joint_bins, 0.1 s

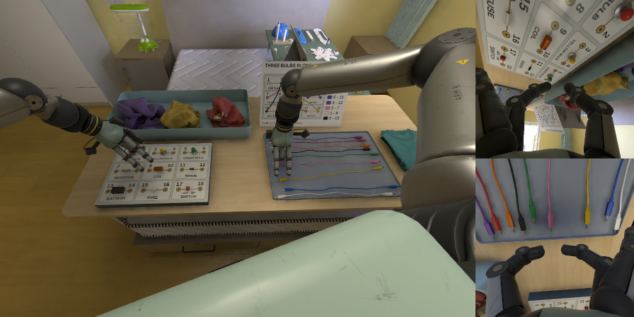R joints 103 49 -125 100 -64 6 -26, 505 -318 84, -4 2 -100, -97 25 5, 24, tips 0 -25 129, 23 103 129, 0 17 131, -23 103 129. L joints 98 43 -109 84 -50 24 -30, 639 171 176, 11 -49 -86, 98 21 0, 20, tips 0 24 144, 23 -102 130, 0 -13 145, -23 -102 130. Torso joints 769. Base. Head -18 54. Camera 126 -23 686, 55 -19 -81, -32 -95 0

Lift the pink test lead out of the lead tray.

125 129 127 125 131 127 125 39 128 130 129 128 128 128 128 128 128 128 128 128 128 128 128 128 128 128 128 41 128 128 128 128 128 128 128 133 127 128 128 128 128 128 128 128 128 128
